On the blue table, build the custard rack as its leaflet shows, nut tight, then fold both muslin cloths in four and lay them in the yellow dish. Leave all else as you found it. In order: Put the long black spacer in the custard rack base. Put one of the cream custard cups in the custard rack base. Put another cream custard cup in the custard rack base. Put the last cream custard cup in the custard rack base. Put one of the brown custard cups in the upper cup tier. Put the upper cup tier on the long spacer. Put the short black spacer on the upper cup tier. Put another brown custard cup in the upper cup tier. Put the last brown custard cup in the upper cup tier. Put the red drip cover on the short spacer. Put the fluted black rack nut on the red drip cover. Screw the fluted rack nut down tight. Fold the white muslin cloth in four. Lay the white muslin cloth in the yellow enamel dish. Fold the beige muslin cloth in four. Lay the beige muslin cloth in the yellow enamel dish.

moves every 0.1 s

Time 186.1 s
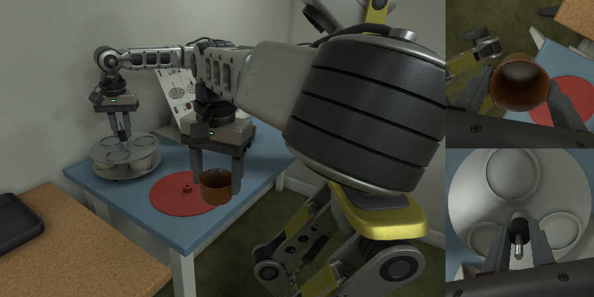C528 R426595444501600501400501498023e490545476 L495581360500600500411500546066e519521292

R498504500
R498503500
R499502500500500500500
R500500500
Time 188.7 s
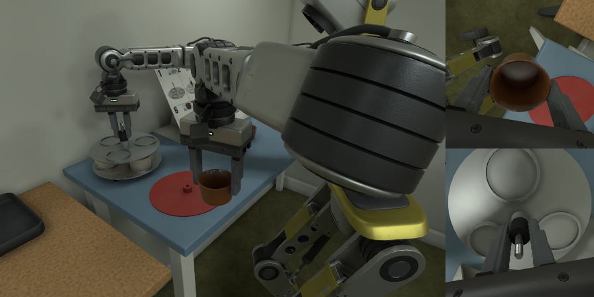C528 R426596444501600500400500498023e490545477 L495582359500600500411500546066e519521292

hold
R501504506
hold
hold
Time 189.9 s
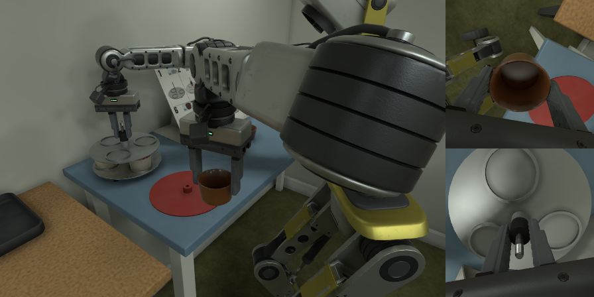C528 R427596444500600500400500500023e490545478 L495582360500600500411500546066e519521292

R500504500
hold
hold
R500504500500498499500
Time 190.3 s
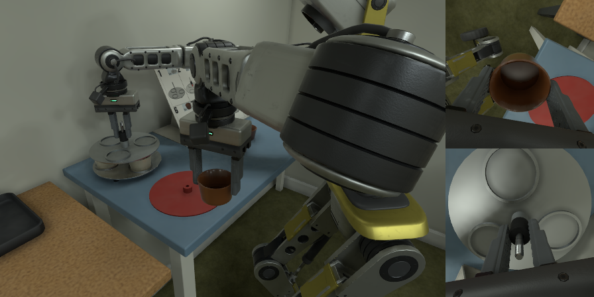C528 R427596444500600500400500500023e490545477 L495582360500600500411500546066e519521292

R500504500500496499500
R501504501500496500500
R500504500500499500500
R500504500500503499500
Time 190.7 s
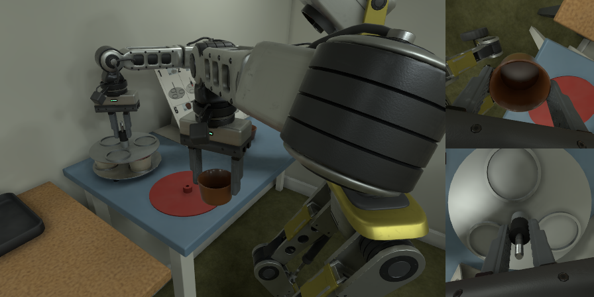C528 R426596444501600500400501497023e490545477 L495581360500600500411500546066e519521292

R500504501500504499500
R500504501500501500500
R500504501500498500500
R500504501501496500500
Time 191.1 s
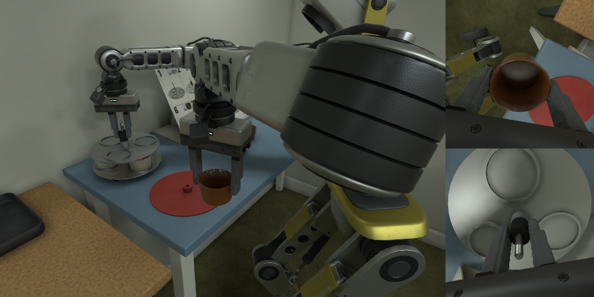C528 R426596444500600500400500497023e490545477 L495582360500600500411500546066e519521292

R500504502501498499500
R500504502500502499500
R501504502500504500500
hold
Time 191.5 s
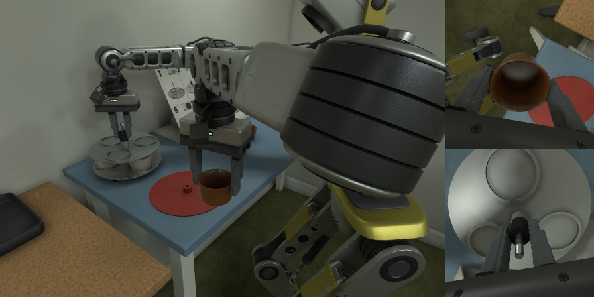C528 R427596444500600500400500499023e490545478 L495582360500600500411500546066e519521292

R500505502501499499500
R501504501501496499500
hold
R501504501500501499500
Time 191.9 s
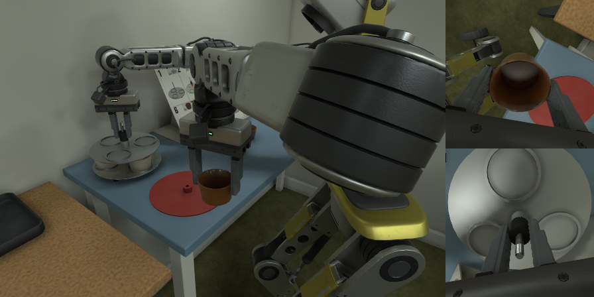C528 R427596444500600500400500496023e490545478 L495582360500600500411500546066e519521292

R500504501500504499500
R501504500
R500504500501499499500
R500505500501497499500
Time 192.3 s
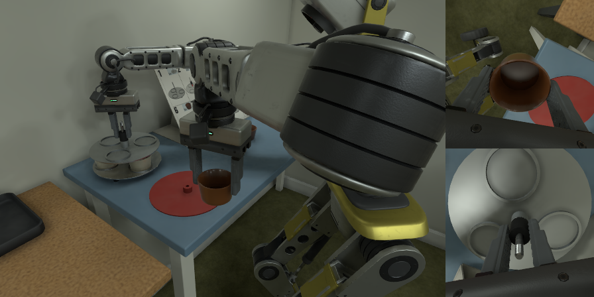C528 R427596444501600501400501497023e490545477 L495582360500600500411500546066e519521292

R500504500500497499500
R499504500500500500500
R499504500500503500500
R499504501500503500500
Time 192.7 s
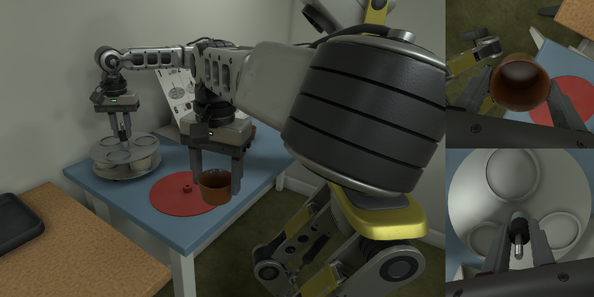C528 R426596444501600501400501498023e490545477 L495581360500600500411500546066e519521292

R499504502500501500500
R499504502500497500500
hold
R500504503
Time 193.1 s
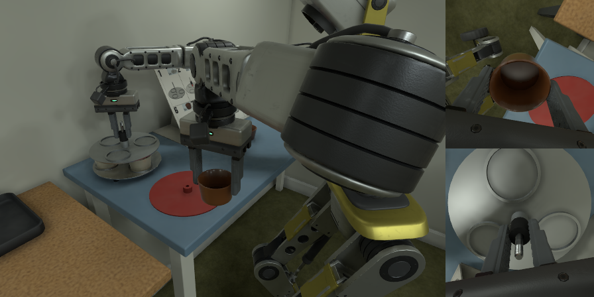C528 R426596444500600500400500496023e490545477 L495582360500600500411500546066e519521292

R500504504500502499500
R500504503501504499500
R501504503501502500500
R501505503500498500500
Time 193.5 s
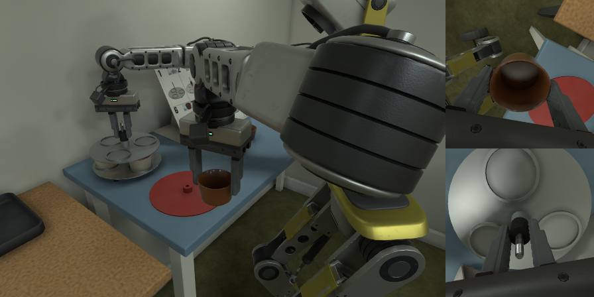C528 R427596444500600500400500498023e490545478 L495582360500600500411500546066e519521292

R501504502501497499500
hold
R502504502501501499500
R501505501500503499500
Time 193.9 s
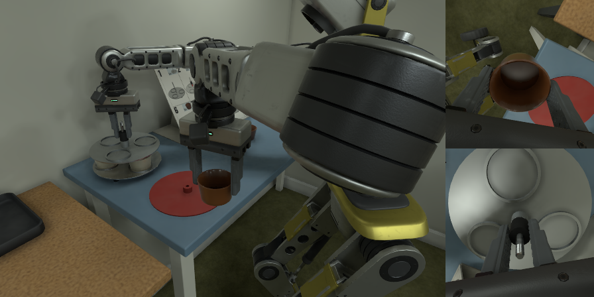C528 R427596444500600500400500497023e490545478 L495582360500600500411500546066e519521292

R501504500
R501504500501499499500
R500504500501497499500
R499504499
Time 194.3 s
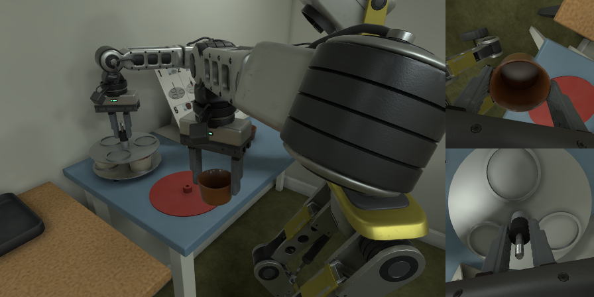C528 R427596444501600501400501496023e490545477 L495582360500600500411500546066e519521292

R499504499500501500500
R499504500500503500500
hold
R498504500500500500500
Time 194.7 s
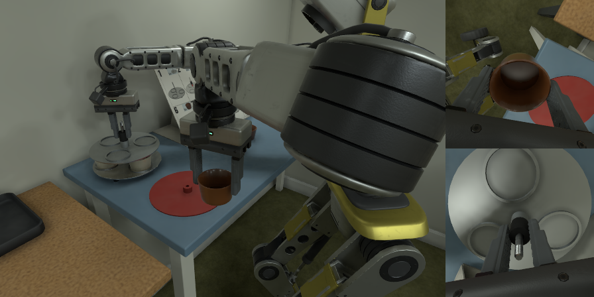C528 R426596444501600501400501499023e490545477 L495581360500600500411500546066e519521292

R498504501500497500500
R497504502500497500500
hold
R498504503500503500500
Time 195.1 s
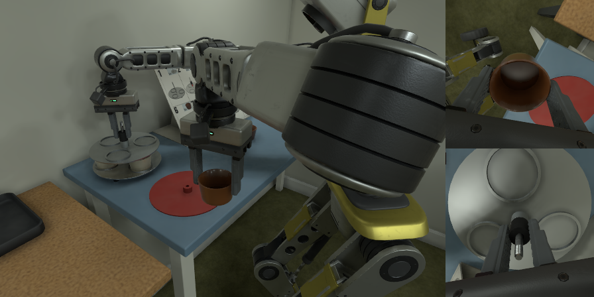C528 R426596444501600501400501496023e490545476 L495581360500600500411500546066e519521292

R499501500500500500500
hold
hold
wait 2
R500500500
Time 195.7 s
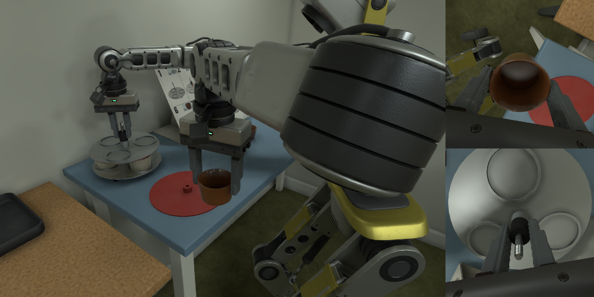C528 R426596444501600501400501496023e490545476 L495581360500600500411500546066e519521292

hold
hold
hold
R500500500500500500533
hold
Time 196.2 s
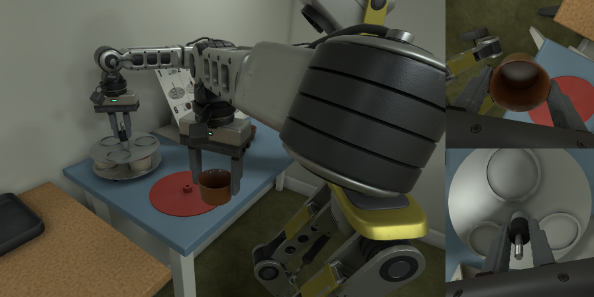C528 R426595444501600501400501496028e490545477 L495582360500600500411500546066e519521292

hold
hold
hold
hold
R499492500
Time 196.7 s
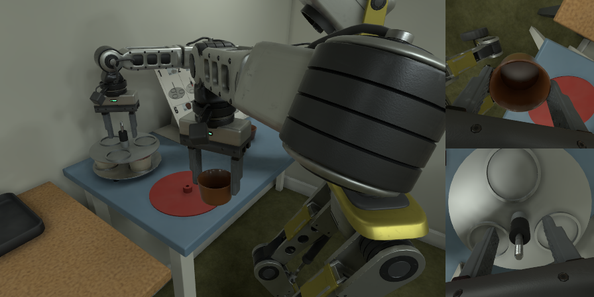C528 R426595444501600501400501496056e490545477 L495582360500600500411500546066e519521292

R499483500
R499474500500501500500
R500469500
R504467501499501501500
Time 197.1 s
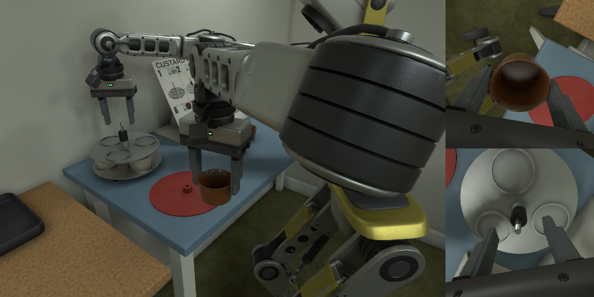C528 R426585444501600501400501497056e490540475 L495582360500600500411500546066e519521292

R509470502499500501503
R519481505500498500500
R528491506500496500500
R532497508500495500500
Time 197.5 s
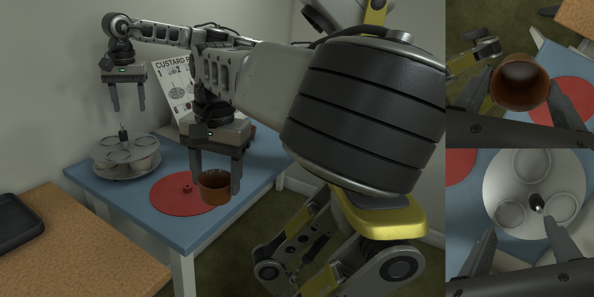C528 R436576446499600500400499493059e493536484 L495582360500600500411500546066e519521292

R534499508500495499504
R534500507500495499500
R533501507500495499500
R533501508500495499500
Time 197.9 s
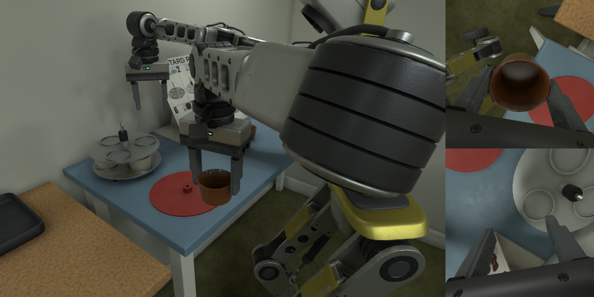C528 R449576449500600500401500486063e499537497 L495582360500600500411500546066e519521292

R533501509500495499504
R532502512500495499500
R530503514500496500500
R529504517500497500500
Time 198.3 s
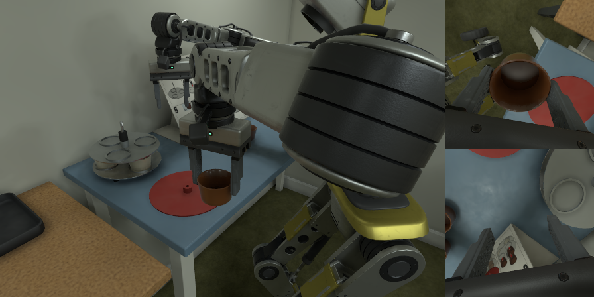C528 R464577455499600500402499479067e507539508 L495582360500600500411500546066e519521292

R528504518500497499500
R528504519500497499500
R527504518500497499503
R525504517
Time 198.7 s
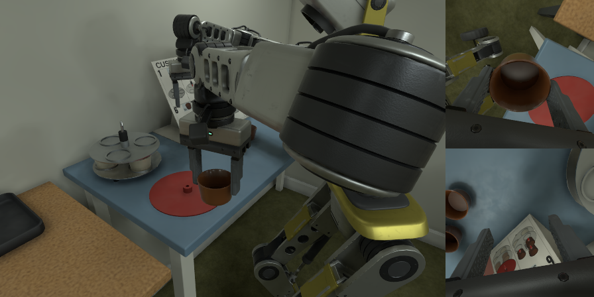C528 R477578463500600500403500474070e517541518 L495582360500600500411500546066e519521292

R521504514500498500500
R516503511500498500500
R511502508
R506501504
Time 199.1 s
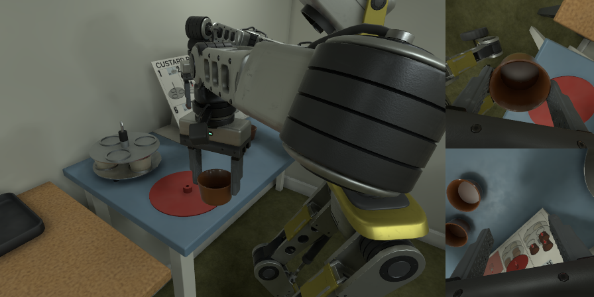C528 R483580467500600500404500473070e525543523 L495582360500600500411500546066e519521292

hold
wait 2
B500500497
B500500490
B500500479
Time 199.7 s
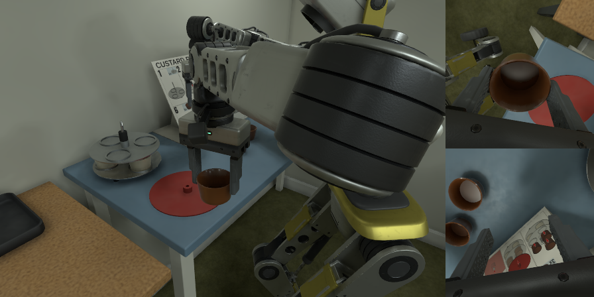C528 R484580468500600500403500474070e526543523 L494582361500600500412500547066e518521293

B500500468
B500500458
R500500501 L500500501 B500500448
B500500440
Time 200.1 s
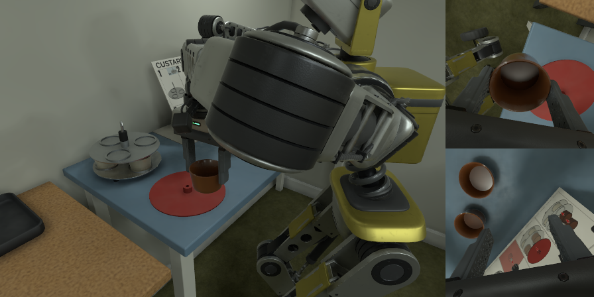C528 R493579479500600500401500486070e542543528 L489582371500600500418500557066e504521301

B500500434
R501500500 B500500429
B500500426
L500499501 B500500424
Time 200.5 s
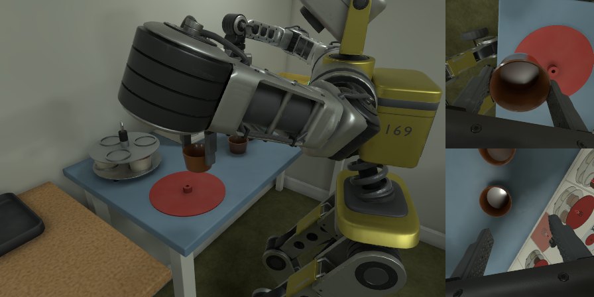C528 R511580495500600500400500508070e570543532 L485582390500600500432500574066e484521318

B500500423
L500500500 B500500424
B500500428
B500500433
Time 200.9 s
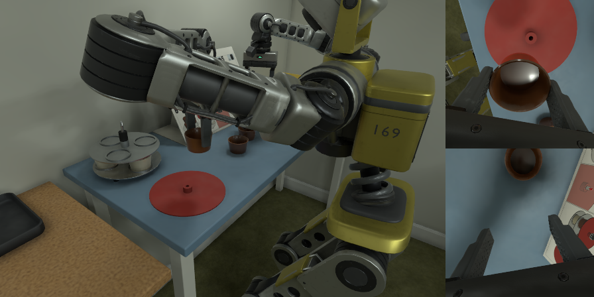C528 R534580507500600500405500531070e600543530 L484582411500600500451500587066e467521341

B500500438
B500500446
B500500455
B500500464
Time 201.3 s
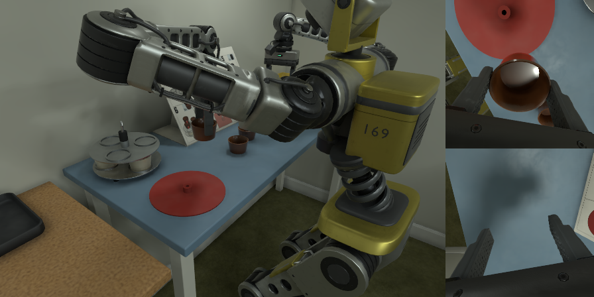C528 R553580512500600500411500546070e621543523 L487582426500600500467500594066e458521360

R499500500 B500500474
L500499499 B500500486
R499500500
L499500499
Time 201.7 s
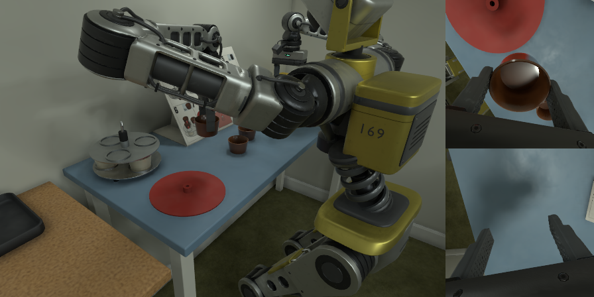C528 R558580513500600500414500551070e627543521 L488581431500600500472500596066e456521366

hold
R500500500
hold
hold
L492500503500499500500
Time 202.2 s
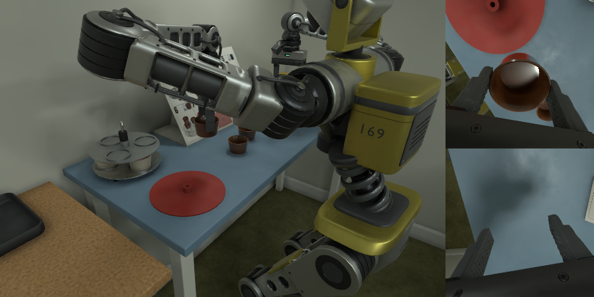C528 R558580513500600500414500551070e627543521 L487582430500600500472500596066e456521366

L484499508500498500500
L476499511500497500500
L472499513500496500500
L470499514500496500500
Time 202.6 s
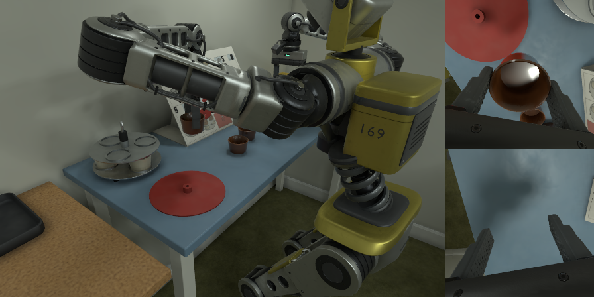C528 R558579513500600500414500551070e627543521 L477581436501600500467500594066e455523367

L470499514500496501500
L470499514500496501500e500498507
L470499513500496500500
L470499514501496500500
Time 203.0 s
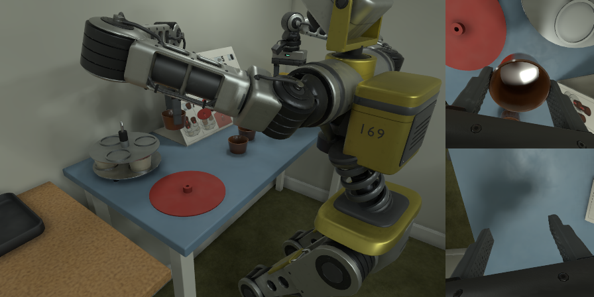C528 R558580513500600500414500551070e627543521 L465581441500600500461501592066e455523370

L470499514500496501500
L470499514500497501500
L470499514500497500500
L470500513501496500500
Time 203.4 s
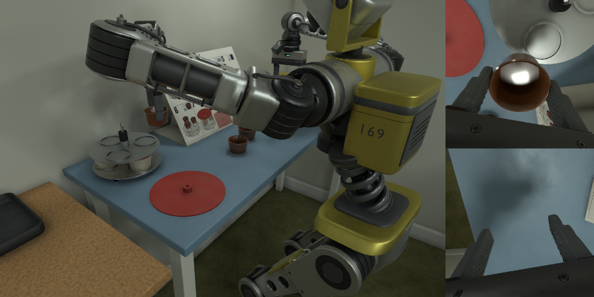C528 R558579513500600500414500551070e627543521 L450581448501600500456501590066e454524376

L472503512501496501500
L477510509500497501500
L484516505
L490515501
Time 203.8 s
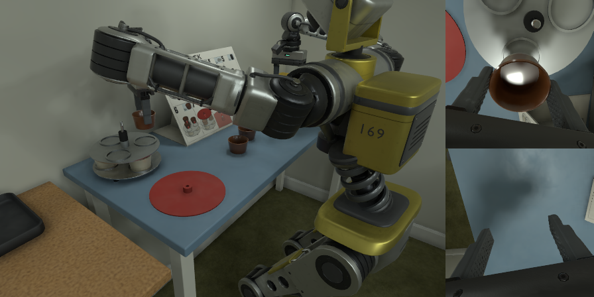C528 R558580513500600500414500551070e627543521 L441586452500600500453500588066e453527381

L495511500e499503501
L498506500e500500500
Le500500500
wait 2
L500500499
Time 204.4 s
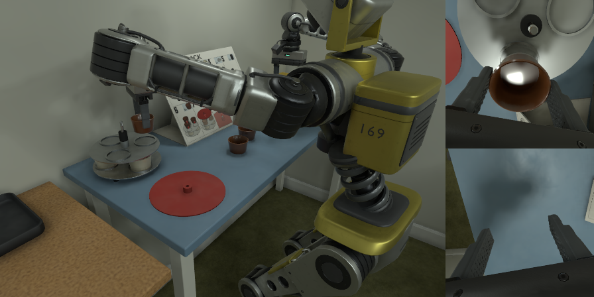C528 R558580513500600500414500551070e627543521 L440588452500600500453500588066e453528381

L500501499
L500502500
L500504500
L499505500
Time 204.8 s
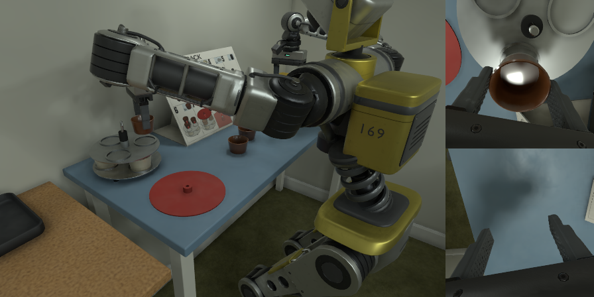C528 R558580513500600500414500551070e627543521 L440589451500600500453500588066e453528381

L499505499
L500504499
L501504500
L500505500
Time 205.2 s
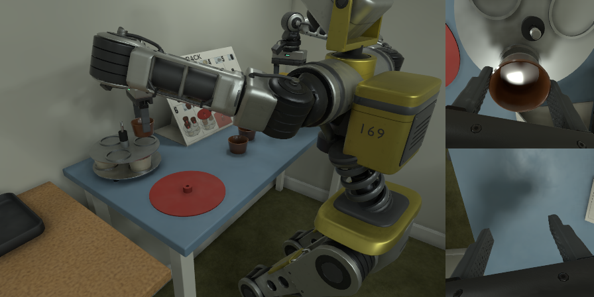C528 R558580513500600500414500551070e627543521 L440591451500600500453500588066e453529381

L500505500
L500505499
L500504499
L500504499
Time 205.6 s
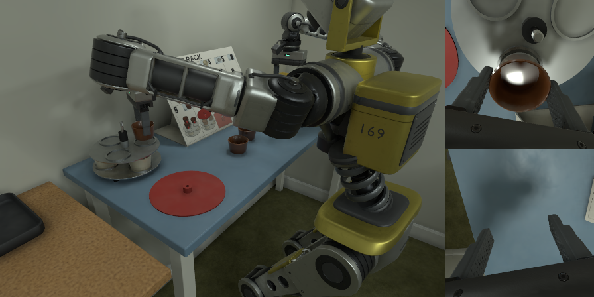C528 R558580513500600500414500551070e627543521 L440593451500600500453500588066e453530380

L500505500
L500505500
L500504500
L500504500
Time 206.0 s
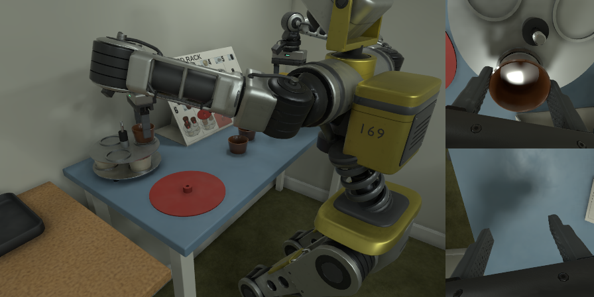C528 R558580513500600500414500551070e627543521 L440596451500600500453500588066e452531380

L500505500
L500504500
L500503500
hold
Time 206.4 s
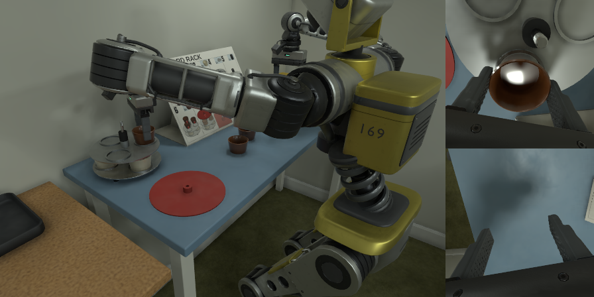C528 R558580513500600500414500551070e627543521 L440598451500600500453500588066e452532381

hold
hold
L499501501500498500500
L498501502500495500500
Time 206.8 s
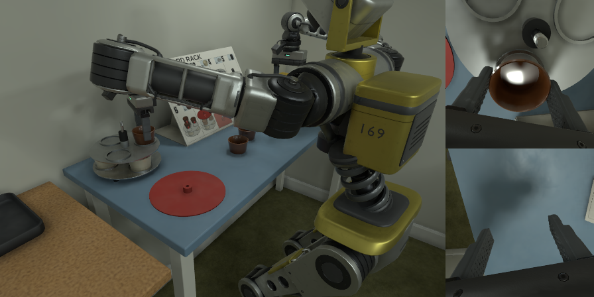C528 R558580513500600500414500551070e627543521 L440598451500600500452500588066e452532381

L498501503500493500500
L498501503500492500500
L497500504500491500500e501498506
L497500504500491500500e501498506
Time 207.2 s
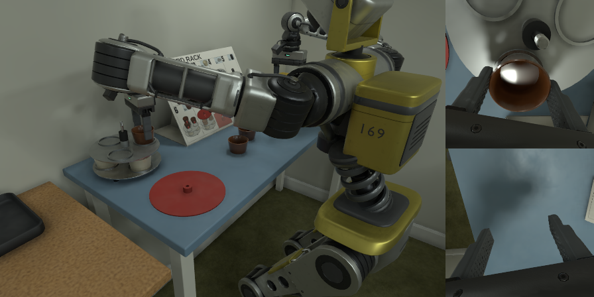C528 R558580513500600500414500551070e627543521 L439598452500600499441500581066e452532383

L497500504501492500500e501498504
L497501504501492500500
L497500504500491500500
L497501503500491500500
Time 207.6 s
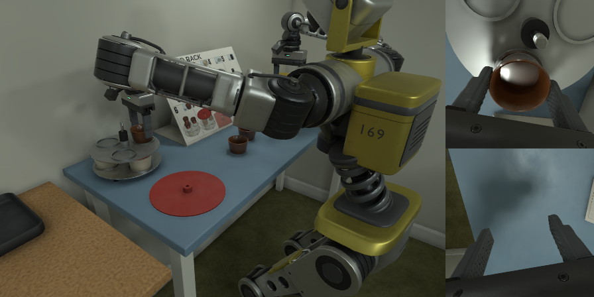C528 R558579513500600500414500551070e627543521 L438598454500600500432500574066e453531385

L496501503500491500500
L496500503500491500500
L496500503500491500500
L496500503500492500500
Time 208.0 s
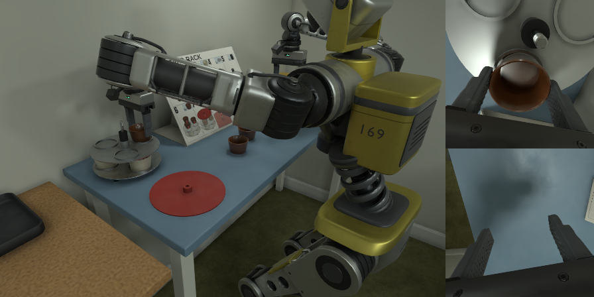C528 R558579513500600500414500551070e627543521 L436598455500600500422500562066e453531387

L496501503500492500500
L496501503501491500500
L496501502501491500500
L496500502500491500500
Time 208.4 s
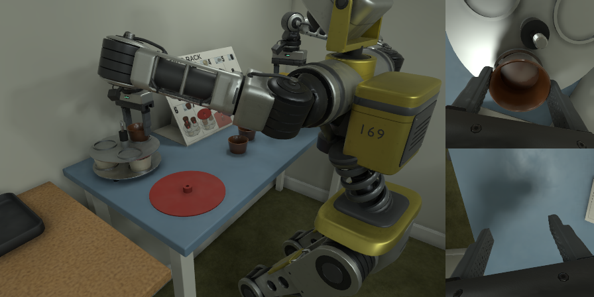C528 R558579513500600500414500551070e627543521 L434598457500600500414500551066e453531388

L496500502500491500500
L496501502500492500500
L495501502500492500500
L495501502500491500500
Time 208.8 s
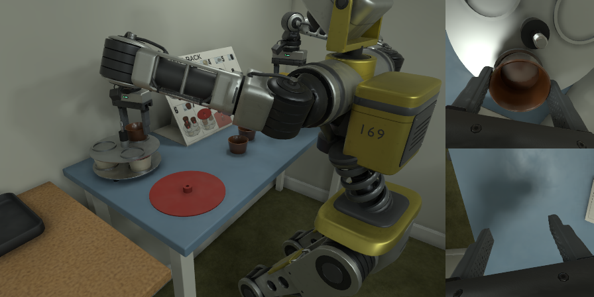C528 R558579513500600500414500551070e627543521 L432598458501600500408501539066e454532390

L495500502500491501500
L496500502500491501500
L495500501500491500500
L495500501500492500500
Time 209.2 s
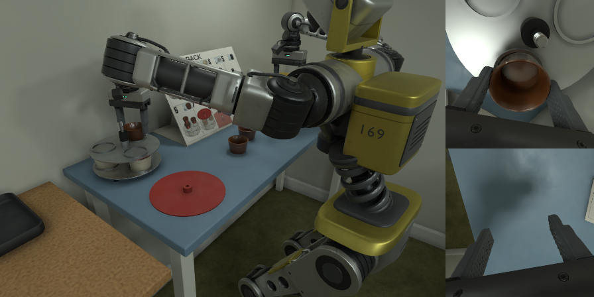C528 R558580513500600500414500551070e627543521 L430598458500600499403500526066e454532391

L496500501500493500500
L497500501501493500500
L498501501501495500500
L498501500500497500500
